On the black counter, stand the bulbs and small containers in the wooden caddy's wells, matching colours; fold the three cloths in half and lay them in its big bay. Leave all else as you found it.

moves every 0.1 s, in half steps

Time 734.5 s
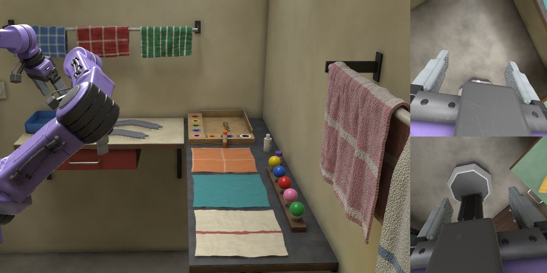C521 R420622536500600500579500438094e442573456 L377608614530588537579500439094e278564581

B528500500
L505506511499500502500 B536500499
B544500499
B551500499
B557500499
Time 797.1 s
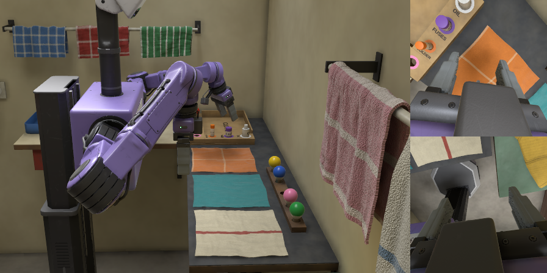C521 R482628522500600500504500400094e442611459 L522655706535591524556501417063e428623727

L566512372498534499500
L569514375498534499500
L571514376497536500500
L573516377497536500500
L574516376497536500500
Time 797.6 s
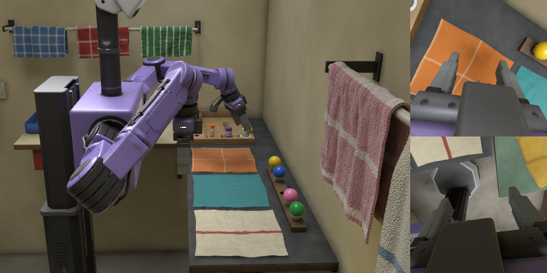C521 R482628522500600500504500400094e442611459 L535657682539591516536501407063e446606723

L574518376498536499500
L574518376498536499500
L574522378498536499500e599470439
L574530386498534499500e596484437
L571554406498528499500e588504441
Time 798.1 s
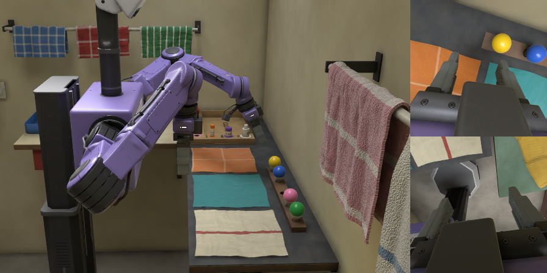C521 R482628522500600500504500400094e442611459 L549661659541591506513501401063e465597712

L568578431498520499500e578520448
L557594460498512499500
L546596481
L534582495
L524564501
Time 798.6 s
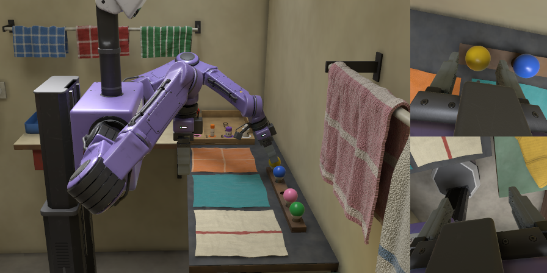C521 R482628522500600500504500400094e442611459 L559676650541591502504500400063e478601703

L514540501
hold
hold
hold
hold
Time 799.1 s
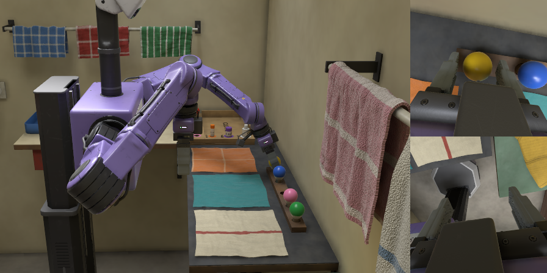C521 R482628522500600500504500400094e442611459 L561682650542591502504500400063e480603702

L502500501500500500497
hold
L500500500500500500497
hold
L499500502500500500497
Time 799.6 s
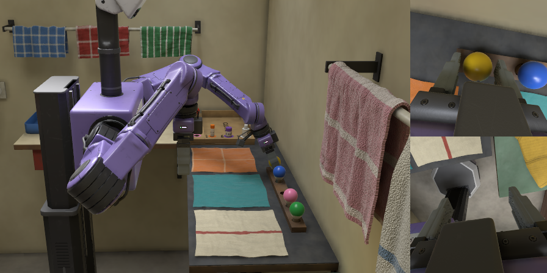C521 R482628522500600500504500400094e442611459 L561682650542591502504500400054e480603702

hold
L500500500500500500497
hold
L500498500500500500497
hold
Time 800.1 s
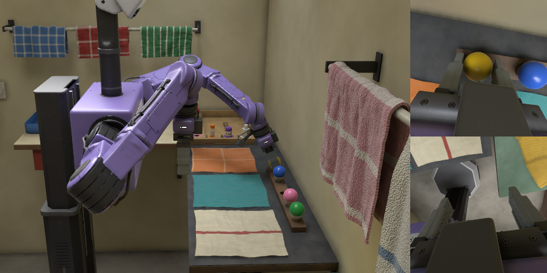C521 R482628522500600500504500400094e442611459 L561682650542591502504500400048e480603702

L500498500500500500497
L500500500
L500500500500500500497
hold
L500500500500500500497
hold
L500500500500500500497
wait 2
L500494500
L500488500
L500482500
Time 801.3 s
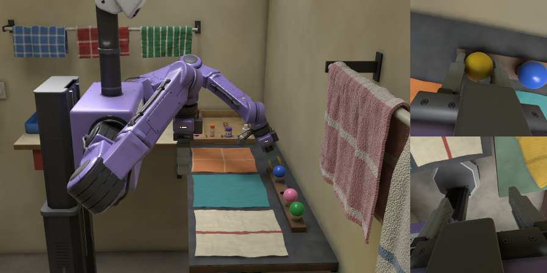C521 R482628522500600500504500400094e442611459 L561681650542591502504500400043e480603702

L500478500
L500478500e494498505
L500476500
L499464502
L497446500
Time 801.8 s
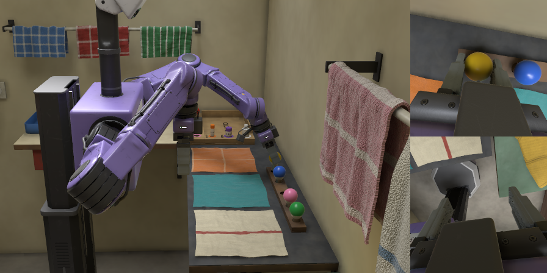C521 R482628522500600500504500400094e442611459 L561676650542591502504500400043e478602703

L486418499
L469398502e464464518
L450396521500494500500e448468534
L439408547500486500500
L432436579500478500500
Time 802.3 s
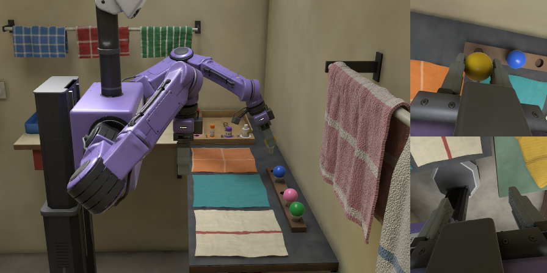C521 R482628522500600500504500400094e442611459 L555659652542591503506500400043e471596707

L430464602500472500500
L429484617500468500500
L431494625502468501500e402542562
L429496627502466501500e404556556
L429496627500466503500
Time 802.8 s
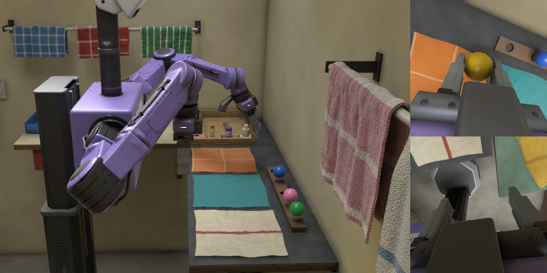C521 R482628522500600500504500400094e442611459 L542654674542590511525500403043e453600719

L429496627499466502500
L431496628500466500500
L432498626500466500500
L432500626502466501500
L432500626502466501500
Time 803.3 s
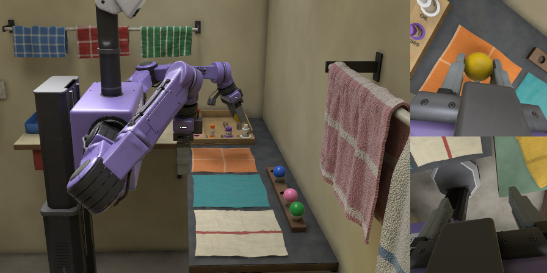C521 R482628522500600500504500400094e442611459 L529653698538590519546499411043e435616726

L433500629502466501500
L433502629502466501500
L433502632502466501500
L433504632502466501500
L433504632502468501500
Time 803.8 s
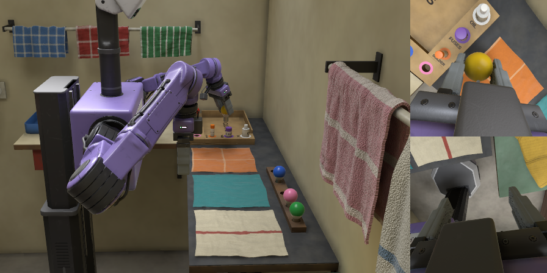C521 R482628522500600500504500400094e442611459 L517653723533590527564499423043e421631726

L434506630500468503500
L434506630500468503500
L436506632502468501500
L436508632502468501500
L436508632502468501500
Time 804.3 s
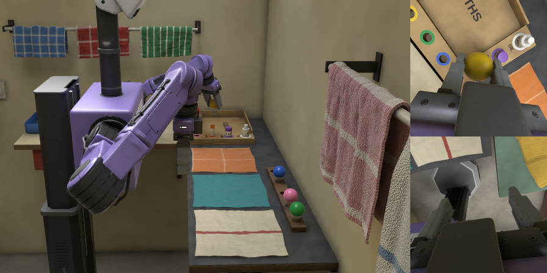C521 R482628522500600500504500400094e442611459 L505654748527591533578499438043e414639723

L436508632502468501500
L437508630502470501500e495516494
L437506630502470501500e502512497
L437508630500470500500
L437512627500470500500
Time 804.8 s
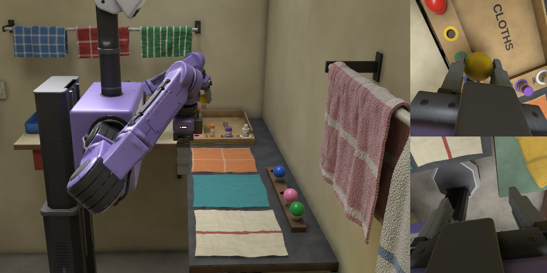C521 R482628522500600500504500400094e442611459 L493655773519591537589500455043e413641722

L441530618502472501500
L447554603502476501500
L462576572502482501500
L479586542e490522490
L490580517e488526489
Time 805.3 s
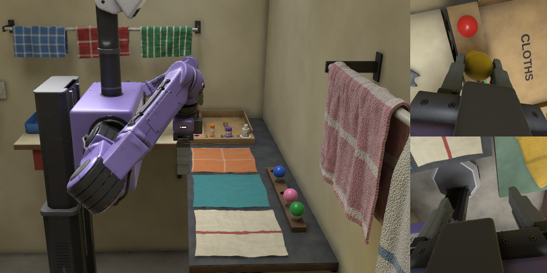C521 R482628522500600500504500400094e442611459 L484665791513591539595500468043e413642722

L496566505503498500500e488524489
L499542502e493516492
hold
hold
hold
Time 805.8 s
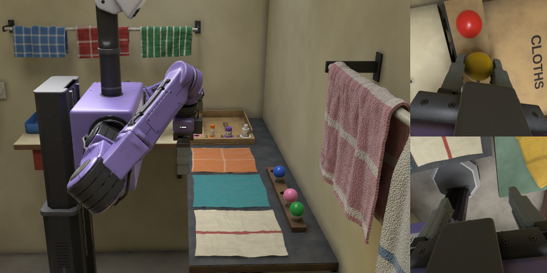C521 R482628522500600500504500400094e442611459 L484674792513591540595500469043e412645721

hold
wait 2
L500504497
L500506497
L500508497
L500508500
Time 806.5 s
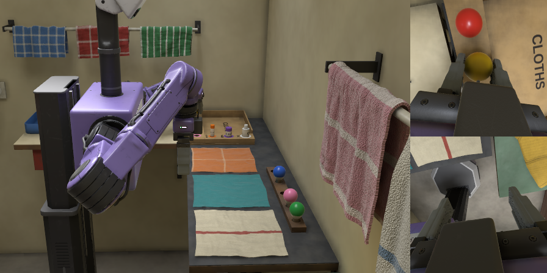C521 R482628522500600500504500400094e442611459 L484675792513590540595500469043e412645720

L500508500
L500508500
L500508500
L500508500
L500510500
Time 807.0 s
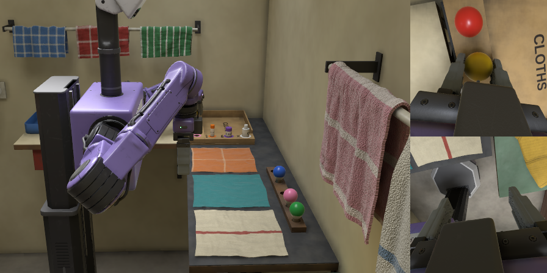C521 R482628522500600500504500400094e442611459 L484676792513590540595500469043e412645720

L498510499
L498510499
L500508500
L501508498
L500508500
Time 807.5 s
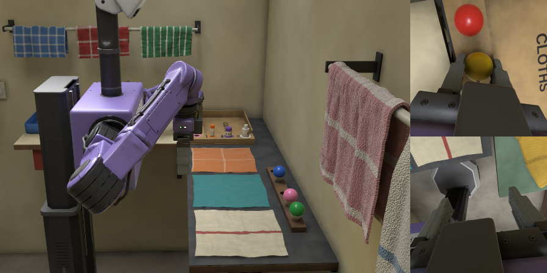C521 R482628522500600500504500400094e442611459 L484678792513591540595500469043e411646720

L500508500
L500508500
L500508500
L500508500
L500508500
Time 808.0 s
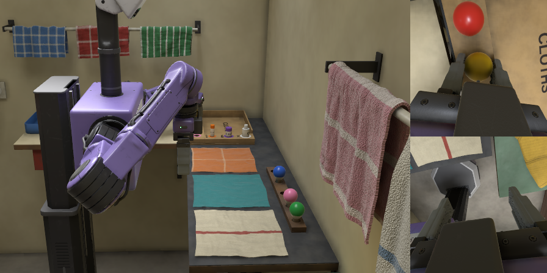C521 R482628522500600500504500400094e442611459 L484680792513591540595500469043e411646720

L500508500
L500508500
L500508500
hold
hold
hold
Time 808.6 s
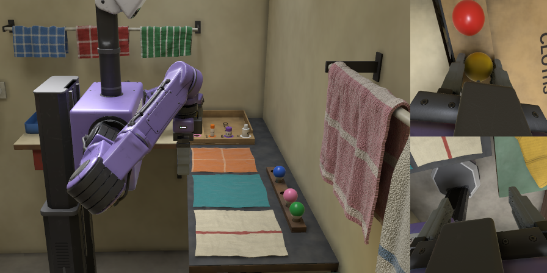C521 R482628522500600500504500400094e442611459 L484681792513590541595500469043e411646720

L500502500500500500520
hold
L500502500
hold
hold
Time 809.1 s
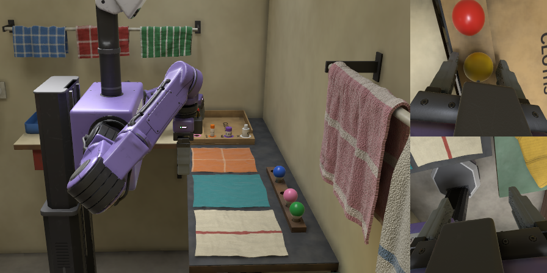C521 R482628522500600500504500400094e442611459 L484681792513590541595500469063e411646720

hold
hold
L500478497
L498452493e505496504
L497414488e507488508
L497388480500502500500e510482510
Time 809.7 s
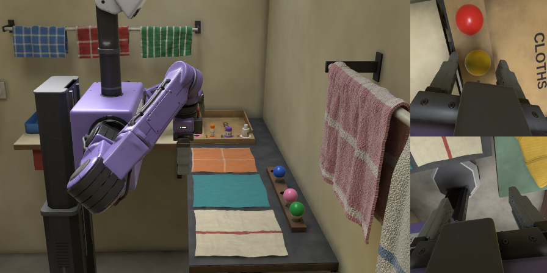C521 R482628522500600500504500400094e442611459 L484674791513590541595500469063e411646720

L504382464500506500500e507478510
L514392441500512500500e504482508
L526424410500518500500e494494501
L537454386500524500500e488502496
L544478369500528500500e486510492
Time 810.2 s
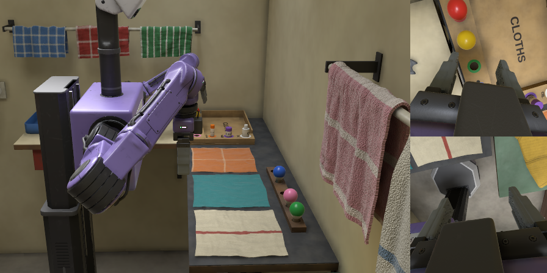C521 R482628522500600500504500400094e442611459 L488657776518590540592499460063e411644721

L548488364500530500500
L550494361500530500500
L550494361500530500500
L550496358500530500500e500490503
L550496358499530502500e507486508
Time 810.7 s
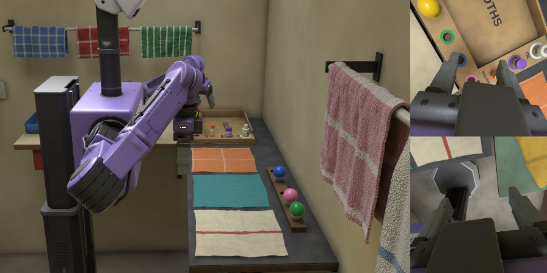C521 R482628522500600500504500400094e442611459 L497655750525590536582500443063e408644720

L550496358497532500500e515482511
L550494358498532499500e522474514
L550496358498532499500e525470516
L550494358500532500500e535458520
L548496357500530500500e546452521
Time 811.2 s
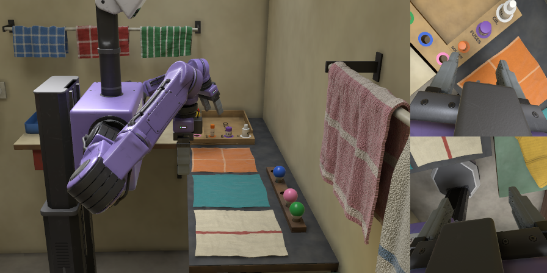C521 R482628522500600500504500400094e442611459 L506653723533589531569500427063e412639723

L548496357500530500500
L548498357498530499500
L548498357498530499500
L548500359498530499500
L547502358499530502500
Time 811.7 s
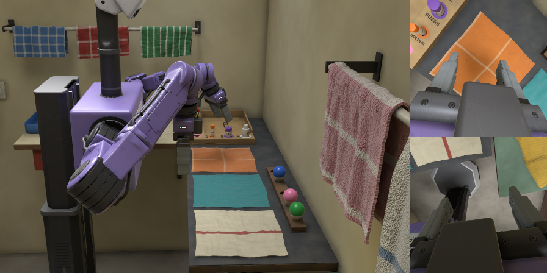C521 R482628522500600500504500400094e442611459 L515652695538589524553500415063e425626727

L547504358499530502500
L548504357499530502500
L548506357498528499500
L548508357498528499500
L545510357498528499500
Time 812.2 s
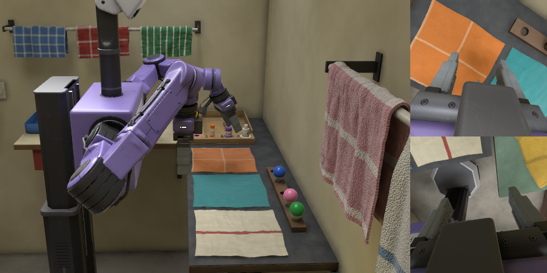C521 R482628522500600500504500400094e442611459 L524653668542589517537501407063e445606723

L545510357497528500500
L545510357497528500500e609432429
L548512357497528500500e608444420
L548512357498528499500e605460414
L548512357498528499500e601470410
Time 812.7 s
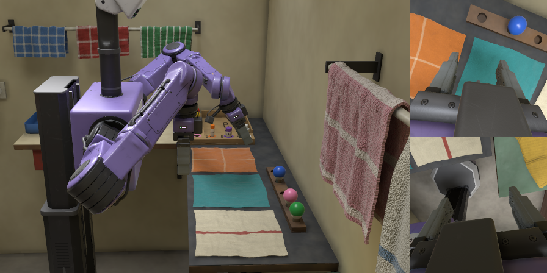C521 R482628522500600500504500400094e442611459 L533655641544589510519501402063e466592709

L546512355498528499500e594480405
L545512357498526499500e589490402
L545512357498526499500
L545512357497526500500
L545512357497528500500e568510394
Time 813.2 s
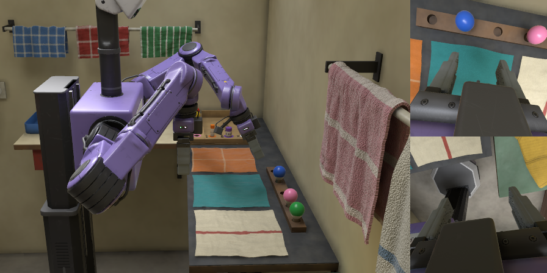C521 R482628522500600500504500400094e442611459 L542657614545589502502501400063e483589690

L546512355497528500500e564518393
L545512357498528499500e558526391
L547512358498526499500e551530386
L547512358498526499500e543536388
L547512358498526499500e535540384
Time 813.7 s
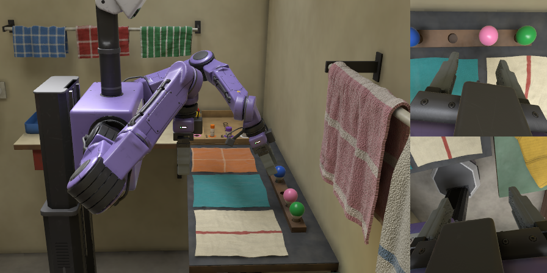C521 R482628522500600500504500400094e442611459 L551659586544590494485501401063e494593668

L547514358498526499500e528548384
L548522364498526499500e521554379
L549546382498522499500e516568390
L553574407498516499500
L549592439
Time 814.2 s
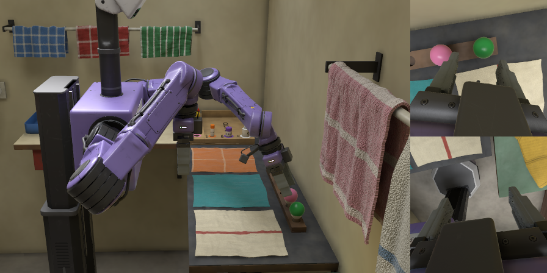C521 R482628522500600500504500400094e442611459 L560667563542590487471500404063e498604645

L543596465
L536582482
L527566490
L516542495
L508522499
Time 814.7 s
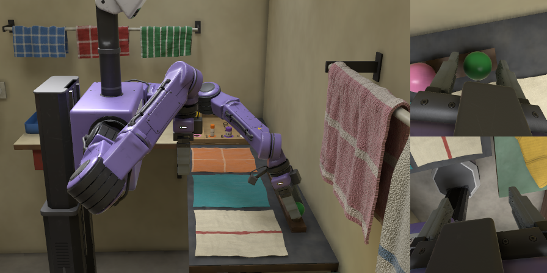C521 R482628522500600500504500400094e442611459 L566681559542590487470500405063e498615636

hold
hold
hold
L500500500498500499497
hold
L500500500500500500497
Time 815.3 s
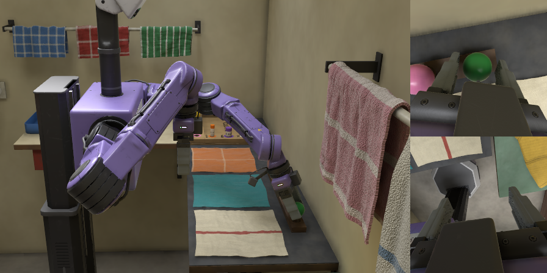C521 R482628522500600500504500400094e442611459 L566681559543589486470500405060e498615636

hold
L500500500500500500497
hold
L499500502500500500497
hold
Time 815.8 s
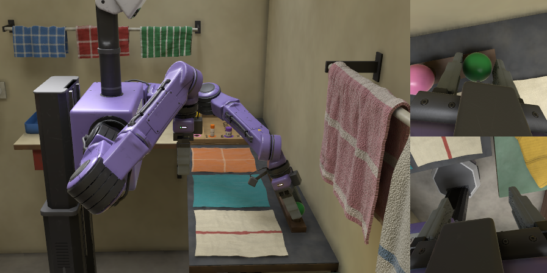C521 R482628522500600500504500400094e442611459 L566682559543589486470500405051e498615636

L499500502500500500497
L500500500
L500500500500500500497
hold
L500500500500500500497
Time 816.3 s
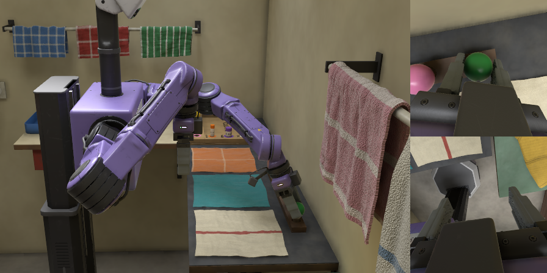C521 R482628522500600500504500400094e442611459 L566682559543589486470500405045e498615636

hold
L500500500500500500497
hold
L500500500500500500497
hold
L500500500500500500497
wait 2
L500492500e502504501
L500486500
L500480500
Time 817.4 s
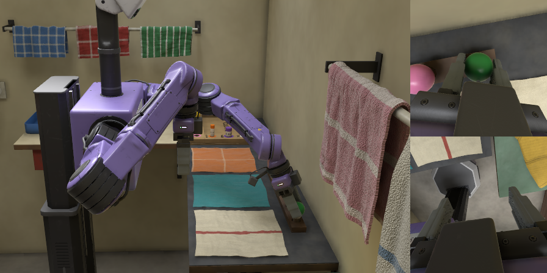C521 R482628522500600500504500400094e442611459 L566681559543589486470500405043e498615636

L499478502
L500478500
L500476500
L500464500
L496446502
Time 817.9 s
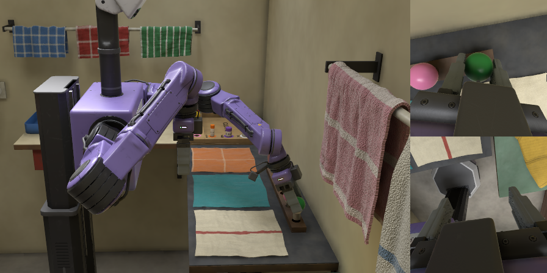C521 R482628522500600500504500400094e442611459 L566676559543589486470500405043e498613637

L485418507e499458522
L471398513e497444538
L456396537500496500500
L447408563500492500500
L446438594500486500500
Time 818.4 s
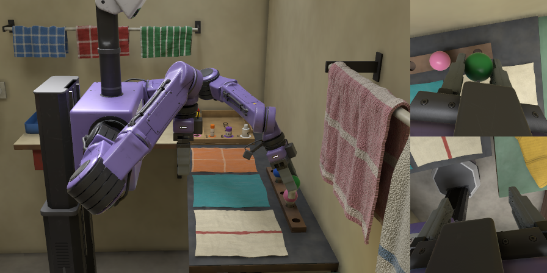C521 R482628522500600500504500400094e442611459 L560659563543589487471500404043e497602645

L449464617500480500500e486442611
L451486631502476501500e481458617
L453494635502474501500
L454498637502474501500
L454498637502474501500e460472612
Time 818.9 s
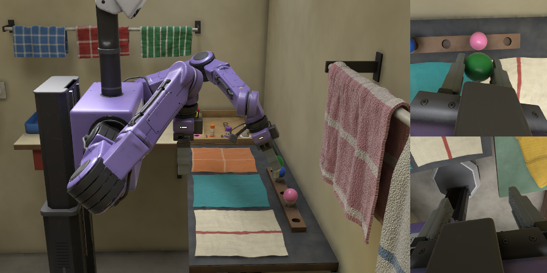C521 R482628522500600500504500400094e442611459 L551654587545589493485500401043e493592667

L451498638500474503500e453478612
L451498638500476503500e448484608
L454498637500476503500e442488606
L454498637502476501500e436494604
L454498637502474501500e431500601
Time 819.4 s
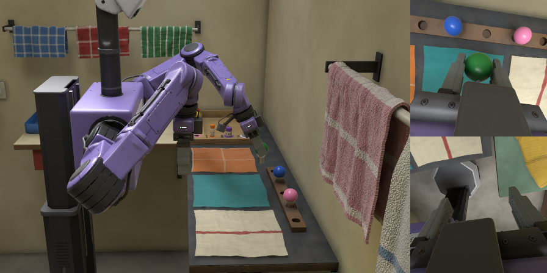C521 R482628522500600500504500400094e442611459 L543653613546589500501500400043e484589689

L452498636502474501500e423504598
L452498636502474501500e419516597
L452498636502474501500
L452498636502474501500
L453498639502474501500
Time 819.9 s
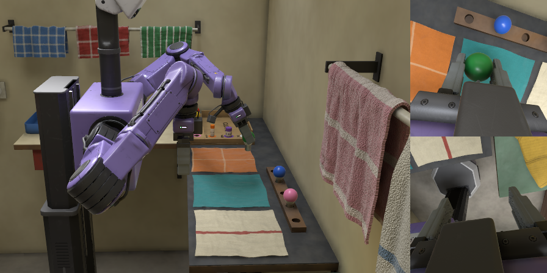C521 R482628522500600500504500400094e442611459 L534653640545589508518500402043e468592708

L451500638500474500500
L452500636500474500500e394564574
L452500636500474500500e393576565
L452500636502474501500e391586557
L451502638502474501500
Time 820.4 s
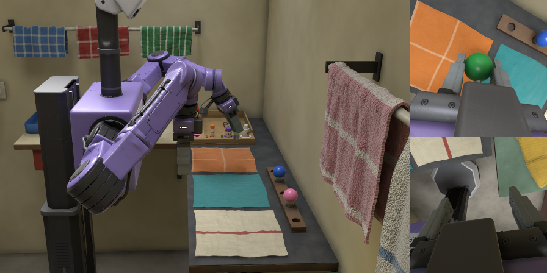C521 R482628522500600500504500400094e442611459 L525652666544589515534499406043e447604722

L451502635502474501500
L450502637500472503500
L450504637500472503500
L450504637502472501500
L448506635502474501500
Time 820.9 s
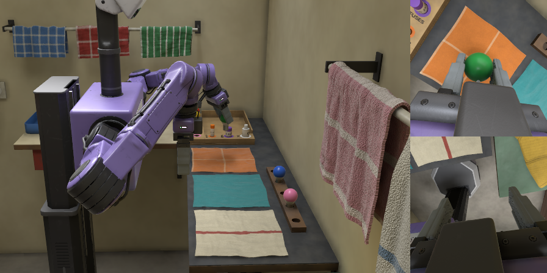C521 R482628522500600500504500400094e442611459 L516652692540589522550499413043e427624727

L448506635502474501500
L448506635502472501500
L448508635502472501500
L447508637502472501500
L447508637502472501500
